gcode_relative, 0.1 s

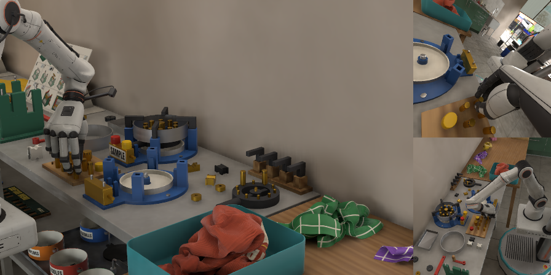R 437 127 851, -4 -3 -100, -77 -64 5, 9, tips 21 50 177, 34 79 179, 9 81 178, -14 57 94, -30 55 84. Base. Camera -455 -1437 1513, 64 70 -31, 74 -68 -1

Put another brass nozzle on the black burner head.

G91 G1 X0.0 Y0.0 Z0.0 A0.0 B0.0 C0.0 S0.0
